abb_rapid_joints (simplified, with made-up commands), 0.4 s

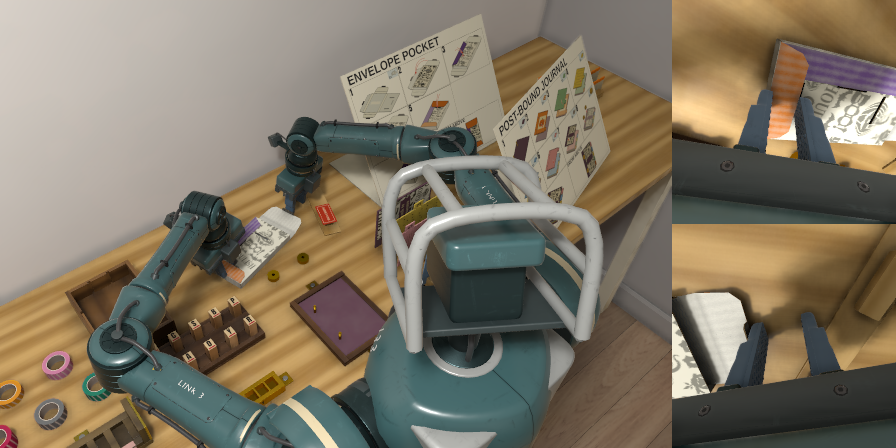R joints 97 20 -107 57 101 -73 17, 632 -150 14, 15 5 -99, 32 -95 0, 32. L joints 94 26 -94 81 92 -76 74, 556 76 33, 15 -17 -97, 31 -93 21, 23. Torso joints 249. Base. Camera -224 403 1010, 54 -42 -72, -62 -79 0
T_ROB_R: MoveAbsJ [97.4,19.8,-106.9,57.1,101.0,-73.0,17.0], v10, fine, tool0;
T_ROB_R: g_MoveTo 32.4;
T_ROB_L: MoveAbsJ [93.9,25.7,-93.8,81.0,92.2,-75.6,74.2], v10, fine, tool0;
T_ROB_L: g_MoveTo 22.7;
Set_torso [248.8];
Set_base [0.0,0.0,0.0];

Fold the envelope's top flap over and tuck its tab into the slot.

T_ROB_R: MoveAbsJ [99.6,18.6,-105.8,58.1,101.2,-75.6,19.2], v80, fine, tool0;
T_ROB_L: MoveAbsJ [93.4,25.7,-94.0,80.9,92.0,-75.1,74.1], v10, fine, tool0;
T_ROB_L: g_MoveTo 22.8;
